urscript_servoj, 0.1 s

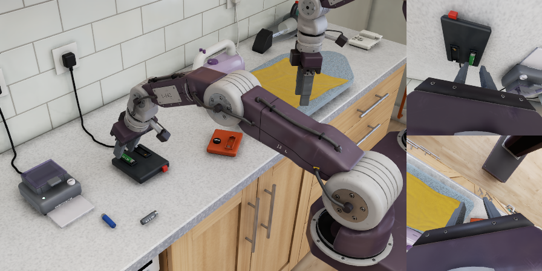R joints 2 21 104 0 55 -48, 420 -200 183, 0 0 -100, -72 70 0, 50. L joints 3 68 48 3 35 -6, 708 217 73, 49 0 -87, 1 100 0, 32. Torso joints 749. Camera -137 796 829, 56 -59 -58, -73 -69 0
servoj([0.0361, 0.3580, 1.8215, 0.0037, 0.9605, -0.8353]) # right
rq_move(140) # right
servoj([0.0603, 1.1851, 0.8367, 0.0591, 0.6084, -0.1065]) # left
rq_move(181) # left
set_torso([0.749])

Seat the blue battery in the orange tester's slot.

servoj([0.0352, 0.3573, 1.8226, 0.0033, 0.9597, -0.8342]) # right
servoj([0.1343, 1.0512, 1.0540, 0.1422, 0.5466, -0.2558]) # left
